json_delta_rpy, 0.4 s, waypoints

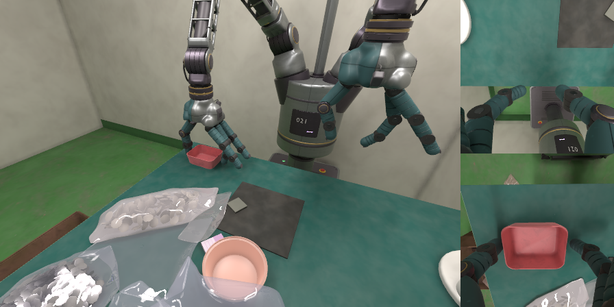R 670 -298 39, 0 0 -100, 1 100 0, 142, tips 0 -87 232, 37 164 207, 0 84 234, -37 164 206. L 648 188 222, 0 0 -100, 0 -100 0, 61, tips 0 54 232, 37 -164 207, 0 -36 235, -37 -164 207. Camera 1276 129 491, -76 -39 -52, -46 89 -1

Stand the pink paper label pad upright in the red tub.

{"right": {"position": {"x": -0.1, "y": -0.1, "z": 0.0}, "grip": 0.71, "thumb": {"thumb_x": 0.0, "thumb_y": 0.0, "thumb_z": 0.1}, "index": {"index_x": 0.0, "index_y": -0.7, "index_z": -0.3}, "middle": {"middle_x": 0.0, "middle_y": -0.2, "middle_z": -0.2}, "ring": {"ring_x": 0.0, "ring_y": -0.7, "ring_z": 0.8}}, "left": {"position": {"x": 0.0, "y": -0.2, "z": 0.1}, "rotation": {"roll": 0.0, "pitch": -0.1, "yaw": 0.0}, "grip": 0.24, "thumb": {"thumb_x": 0.0, "thumb_y": -9.9, "thumb_z": -0.5}, "index": {"index_x": 0.0, "index_y": -0.7, "index_z": -0.1}, "middle": {"middle_x": 0.0, "middle_y": 3.7, "middle_z": -0.5}, "ring": {"ring_x": 0.0, "ring_y": -0.7, "ring_z": -0.1}}}
